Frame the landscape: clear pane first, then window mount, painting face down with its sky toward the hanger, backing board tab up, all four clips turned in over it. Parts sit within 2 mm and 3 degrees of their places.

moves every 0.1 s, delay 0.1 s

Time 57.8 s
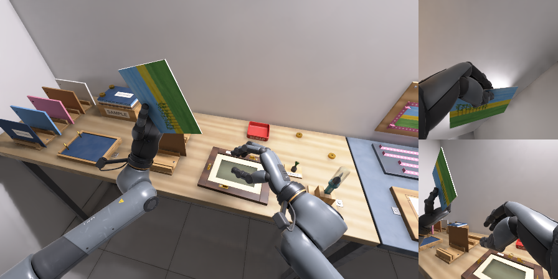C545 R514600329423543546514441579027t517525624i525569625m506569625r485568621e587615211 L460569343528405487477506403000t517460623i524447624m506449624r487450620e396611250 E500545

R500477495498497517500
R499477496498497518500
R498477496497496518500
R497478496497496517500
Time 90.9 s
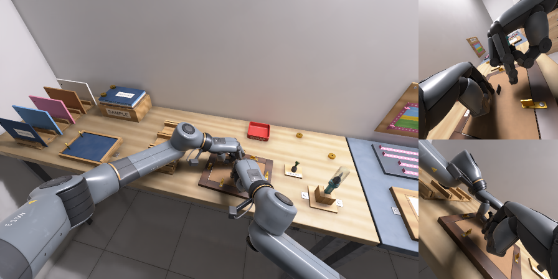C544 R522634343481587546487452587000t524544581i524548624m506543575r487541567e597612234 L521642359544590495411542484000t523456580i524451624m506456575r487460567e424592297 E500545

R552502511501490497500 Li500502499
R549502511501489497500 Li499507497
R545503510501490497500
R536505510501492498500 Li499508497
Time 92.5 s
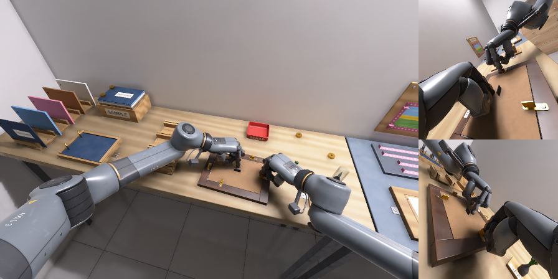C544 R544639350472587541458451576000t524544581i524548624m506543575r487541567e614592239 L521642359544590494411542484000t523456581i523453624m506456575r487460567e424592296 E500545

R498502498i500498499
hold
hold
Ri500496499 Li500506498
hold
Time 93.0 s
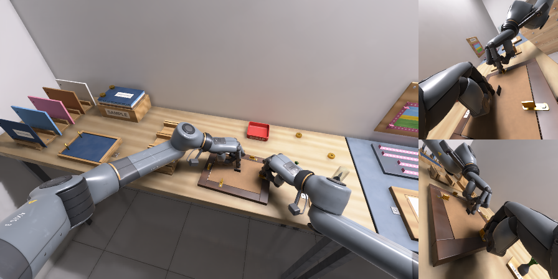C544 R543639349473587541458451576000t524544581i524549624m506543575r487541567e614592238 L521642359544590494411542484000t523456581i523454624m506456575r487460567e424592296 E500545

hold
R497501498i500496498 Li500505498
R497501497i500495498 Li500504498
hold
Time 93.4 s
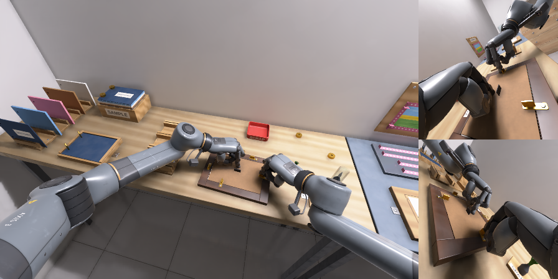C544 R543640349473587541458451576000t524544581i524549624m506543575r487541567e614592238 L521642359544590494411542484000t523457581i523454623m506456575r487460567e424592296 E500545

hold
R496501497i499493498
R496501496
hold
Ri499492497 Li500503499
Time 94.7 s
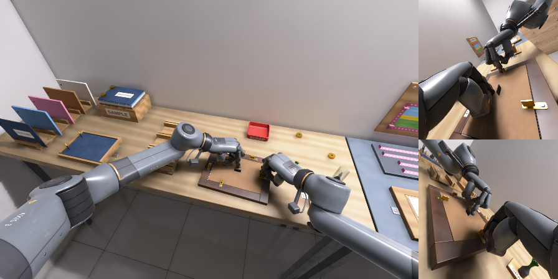C544 R544638351472587541458451576000t524544581i523542621m506543575r487541567e615591241 L521642359544590495411542484000t523457581i524452624m506456575r487460567e424592297 E500545

R497490528498511502500i500504502
R494498536497516504500i500505502e481523522
R493502538497518504500 Li500505498
R493504534498516503500
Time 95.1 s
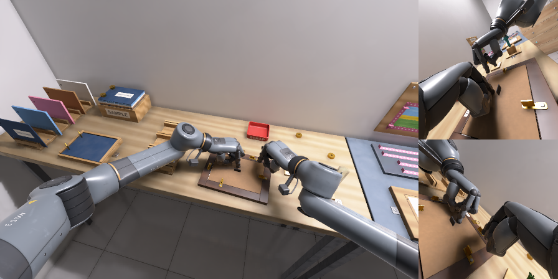C544 R542634363476587543475452584000t524544581i523547624m506543575r487541567e608599250 L521642359544590495411542484000t523457581i524452624m506456575r487460567e424592296 E500545

R495511524498511502500
R496516512499507501500
R495514499 Li500505498
R494509489
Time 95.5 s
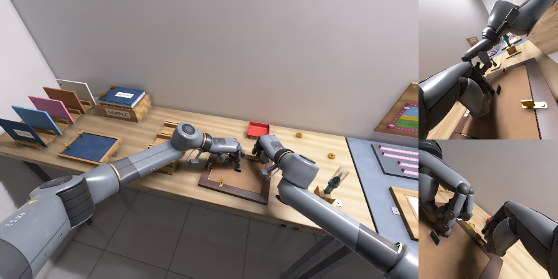C544 R539638371480587544489453588000t524543581i523547624m506543575r487541567e600607252 L521642359544590494411542484000t523457581i523453624m506456575r487460567e424592296 E500545

R495505485
R498503485i500501500
R503502490 Li500504498
R506502496 Li500503498
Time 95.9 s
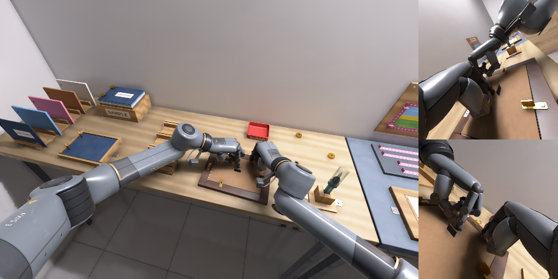C544 R538639364480587545489453588000t524543581i524548624m506543575r487541567e600608246 L521642359544590494411542484000t523457581i523453624m506456575r487460567e425592297 E500545

hold
Li500502498
Li500502499
Li500501499
R503502502 Li500501499
R504502501i500499500 Li500500499
R505502501
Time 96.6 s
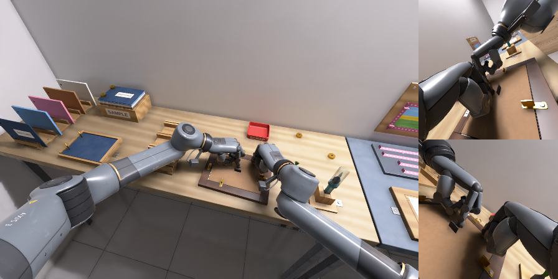C544 R539639363480587545489453588000t524544581i524549624m506543575r487541567e601608245 L521642359544590494411542484000t523457581i524453624m506456575r487460567e425592296 E500545

R505502502i500498499 Li500500499
Ri500496498 Li500500499
Ri500495498 Li500499500
Ri500496499
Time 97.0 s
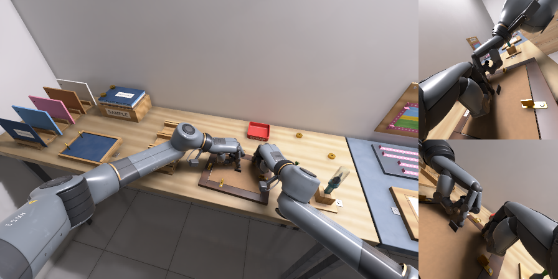C544 R539639363480587545489453588000t524544581i524549624m506543575r487541567e601608245 L521642359544590494411542484000t523457581i524452624m506456575r487460567e425592296 E500545

Li500499500
R506502501i500496498 Li500499500
R507502500i500495498 Li500498500
Li500498500
Li500498500
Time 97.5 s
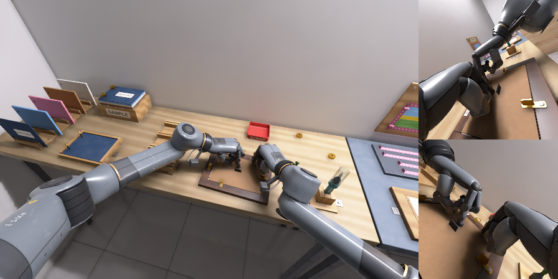C544 R539639362480587544489453588000t524544581i524551625m506543575r487541567e602608245 L521642359544590494411542484000t523457581i524451624m506456575r487460567e425592296 E500545

Li500498500
Li500498500
Ri499492497 Li500498500
Li500498500
R507501502 Li500498500
Ri499491497 Li500497500
Ri499490496 Li500497500
R506502502i499490496 Li500497500
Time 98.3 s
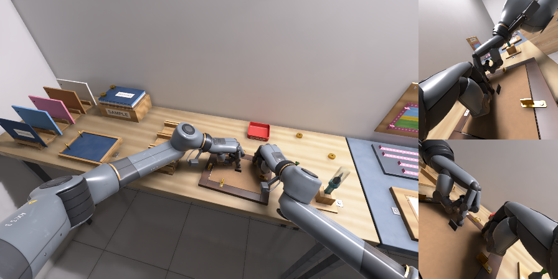C544 R540639362480587544489453588000t524544581i524550625m506543575r487541567e602607245 L521642359544590494411542484000t523457581i524451624m506456575r487460567e425592296 E500545

Ri499490496 Li500497500
hold
R503502502i499491496
R498499504i499491496 Li500497500
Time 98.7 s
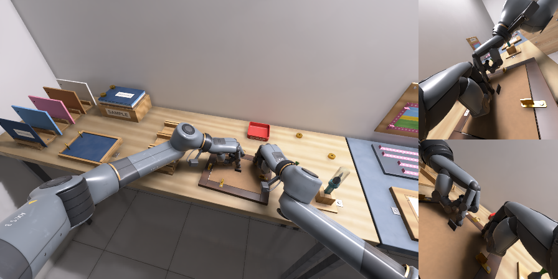C544 R540639362480587545489453588000t524544581i523547624m506543575r487541567e602607245 L521642359544590494411542484000t523457581i524451624m506456575r487460567e425592296 E500545

R492495505e501497510 L501512500i500496500
R486488503499496500500e507490514 L501503500
R481485499498491500500i500498499 L500492500
R474490494497486499500i500501500 L497480500
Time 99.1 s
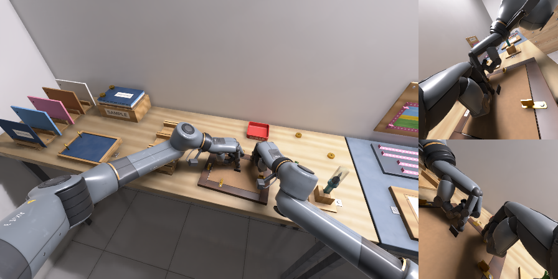C545 R535635362479588543486454587000t524542581i523544623m506543575r487541567e603604249 L520641359542590494410541483000t523457581i524451624m506456575r487460567e422591296 E500545

R468496491497483499500i500501501 L489475499500502500500i500498500
R469500490497484499500i500502501 L474484499500505498500i500501500
R475505492497487499500 L461495501500507497500i500502499
R485513496498492500500 L455501502500508497500i500501500
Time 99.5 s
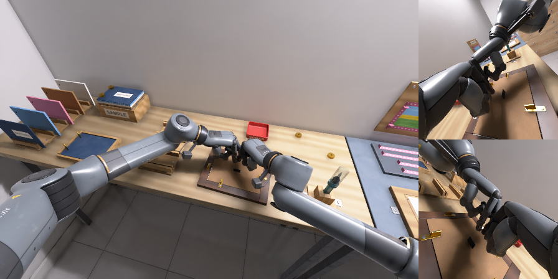C545 R521634359472590533465458584000t524544581i523547624m506543575r487541567e606597258 L512634359543590492410542488000t523456581i524452624m506456575r487460567e415588295 E500545

R494518499 L458502501500508497500
R499516499 L466501500500507497500
R501512499 L473501500499506498500
R502510500 L482501500499504499500
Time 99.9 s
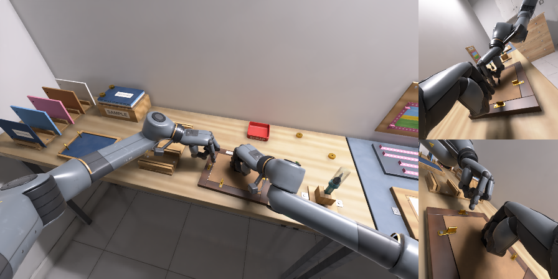C545 R519640358470590531461459582000t524544581i524548624m506543575r487541567e604600257 L496634359546588488411546498000t523456580i524452624m506456575r487460567e411588293 E500545

R502512500 L489501500500502500500
R501515500 L494502501500501500500i500501500
R501517501i500498499
R502517501498500499500i500497499
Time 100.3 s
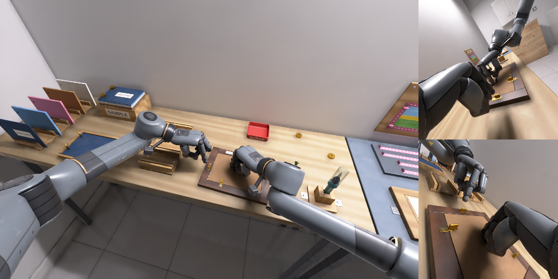C544 R519641358469589532461457582000t524544581i524549624m506543575r487541567e603601257 L491634359546588486412547500000t523456580i524452624m506456575r487460567e411588294 E500545

hold
hold
Ri500496498
R501517501i500495498
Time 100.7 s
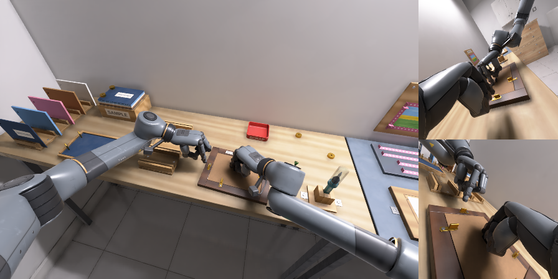C544 R519641358468589533461456581000t524544581i524549625m506543575r487541567e603601257 L491634359546588486412547500000t523456581i523453624m506456575r487460567e411588294 E500545

hold
R501517501 L500502504
R502517501 L500503505
Ri500495498
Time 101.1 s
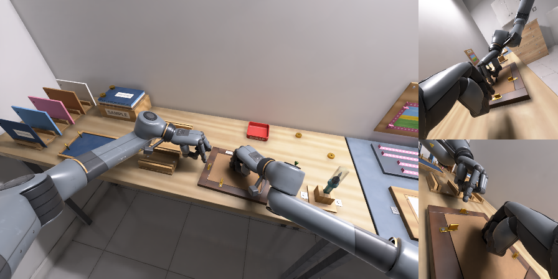C544 R519641359468589533461456581000t524544581i524549624m506543575r487541567e603601257 L491634360546588486412547500000t523456581i523453624m506456575r487460567e411588294 E500545

Ri500494498
hold
hold
hold
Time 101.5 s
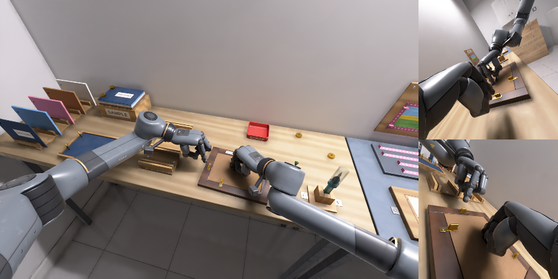C544 R519641359468589533461456581000t524544581i524548624m506543575r487541567e603601257 L491634360546588486412547500000t523456581i523453624m506456575r487460567e411588294 E500545

Ri499494498
hold
Ri499493497
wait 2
L501511502
Ri499492497 L504519501
L510517498
L514509496
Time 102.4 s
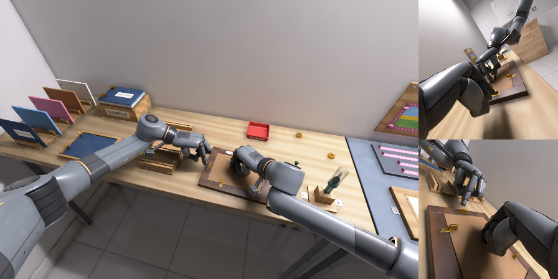C544 R519641359468589533461456581000t524544581i524548624m506543575r487541567e603601257 L493639359546588486412547500000t523456581i523453624m506456575r487460567e414590294 E500545

R502517500 L517505497
L517503500
L512501504
L506501507
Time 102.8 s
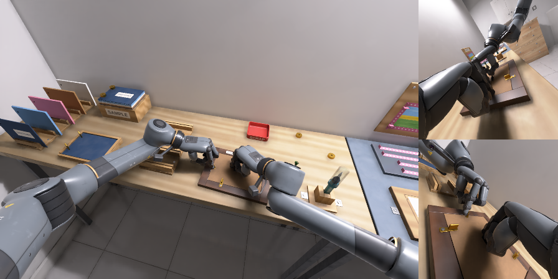C544 R519641359468589533461456581000t524544581i524548624m506543575r487541567e603601258 L499641357546588486412547500000t523456581i523453624m506456575r487460567e416591295 E500545

Li500499500
L501501505
hold
Li500498501
Ri499492497 Li500497501
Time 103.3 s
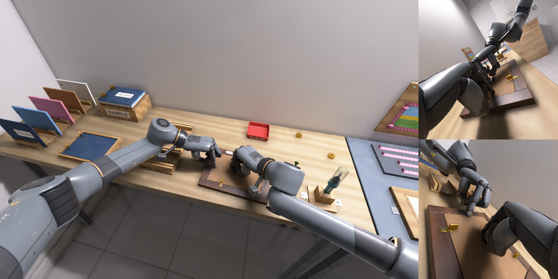C544 R519641359468589533461456581000t524544581i524548624m506543575r487541567e603601258 L500641358546588486412547501000t523457581i523454623m506456575r487460567e418591295 E500545

L501501506
L502501507
L502501507
hold
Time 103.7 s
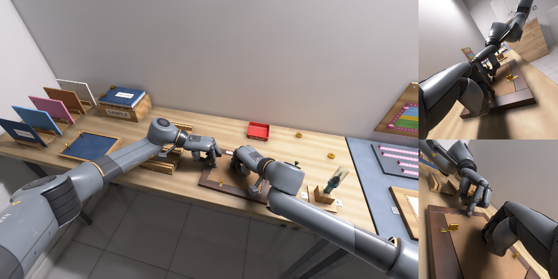C544 R519641359468589533461456581000t524544581i524548624m506543575r487541567e603601258 L501641359546588486411547501000t523457581i523454623m506456575r487460567e419591296 E500545

hold
Ri499491496 Li500496501
L501501506
Ri499492497 L501501507
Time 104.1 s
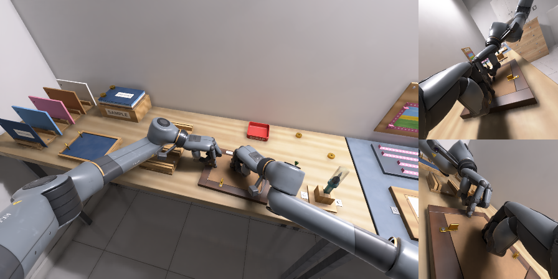C544 R519641359468589533461456581000t524543581i524547624m506543575r487541567e603601258 L501641359546588486411547501000t523457581i523454623m506456575r487460567e419591296 E500545

Ri499491496 L502501507i500495501
L502501507
Ri499491496
Li500494502
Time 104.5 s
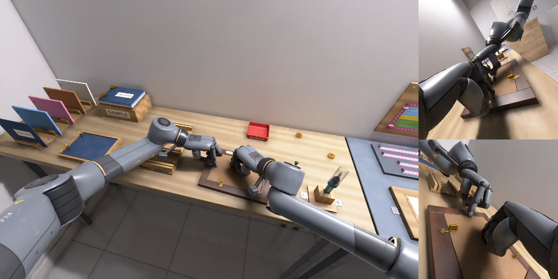C544 R519641359468589533461456581000t524544581i524548624m506543575r487541567e603601258 L501641359546588486412547501000t523457581i523454623m506456575r487460567e420591296 E500545

hold
Ri499490496 L501501505
L499498500
R502515500 L497492496
R502506500 L492482494500498498500i500498500
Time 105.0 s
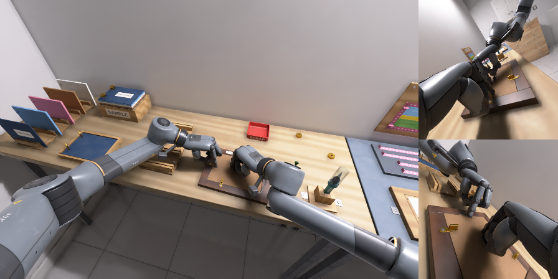C544 R519641359468589533461456581000t524544581i523547624m506543575r487541567e603601257 L500639358546588486412547500000t523456581i524450625m506456575r487460567e416590295 E500545

R503494500 L487473493500495496500i500502499
R504482498 L480467492500491493500i500503499
R507471494501500500500i500495498 L476466489500489491500e463504471
R517472485504501502500i500501500 L477470489500490491500
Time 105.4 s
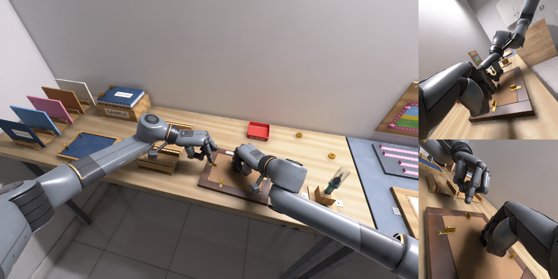C545 R520635357469590531461459582000t524543581i523544623m506543575r487541567e607595256 L494627354554584492416553492000t523456581i524453624m506456575r487460567e400590284 E500545

R527478476505501503500i500502501 L482477491500492493500
R534481471506501503500 L489484494500495495500
R537481469507501504500i500502501 L493490497500497496500
R536481470507501504500i500501500 L496496499
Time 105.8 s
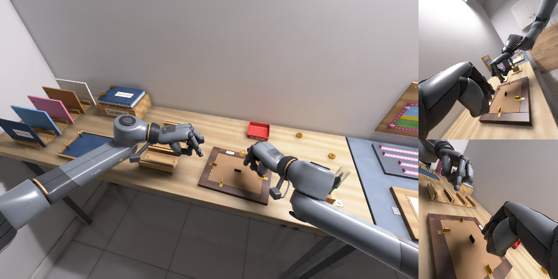C545 R532625347466586539464450579000t524543581i523547624m506543575r487541567e615590237 L487617351562579498422561483000t523456581i524453624m506456575r487460567e393590277 E500545

R534482471507501504500
R529484475506501503500 L500500499
R524487479505501502500i500499500
R517492486504501502500i500499500
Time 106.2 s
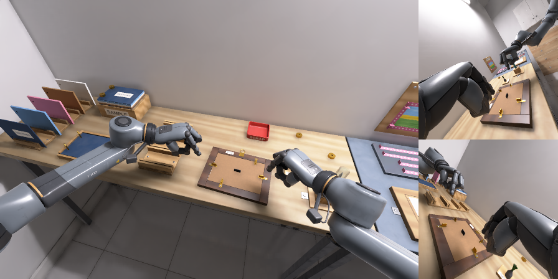C545 R546617335463580547468441574000t524544581i524547624m506543575r487541567e616584217 L486616351563578499423562483000t523456581i524453624m506456575r487460567e393590277 E500545

R511495491
R506498496501500501500
R502500499i500499500
hold
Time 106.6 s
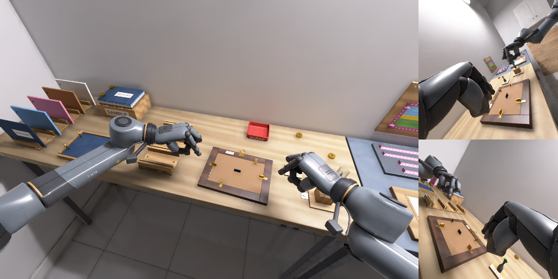C545 R550615331461578550470438573000t524544581i524548624m506543575r487541567e615584212 L486617351563578499423562483000t523456581i524453624m506456575r487460567e393590277 E500545

R500500500
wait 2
R499500499
R498499498 L500499498
hold
R500500499
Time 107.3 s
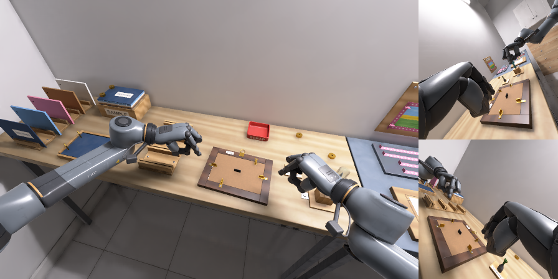C545 R549615331461578550470438573000t524544581i523547624m506543575r487541567e615584211 L487616351563578499423562483000t523456581i524453624m506456575r487460567e392590276 E500545

hold
hold
hold
Lt500499505i500494502m500500503
Lt498504523i502480505m500497518r500501509
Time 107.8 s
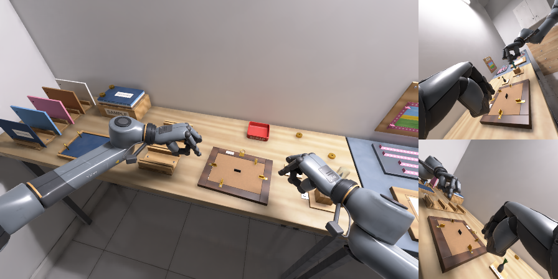C545 R549615331461578550470438573000t524544581i523547624m506543575r487541567e615584211 L486616351563578499423562483000t523456581i524452624m506456575r487460567e392590276 E500545

Lt496526540i504460504m500477540r500492534
Lt494549537i505452499m500455544r498467552
Lt495552520m500446532r496441544
Lt498533504i502477495m500457512r495445522
